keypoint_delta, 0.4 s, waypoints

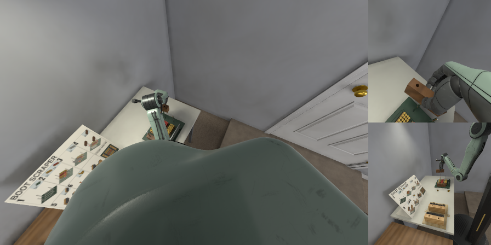R -167 669 486, -12 99 9, 24 -6 97, 24, tips 20 34 148, 28 77 150, 5 76 149, -17 73 146. Base. Camera 890, 0 89 46, 100 0 0

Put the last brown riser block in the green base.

R548511493504499518505501487t501535487i499480493m500491496r501494498 B500500500
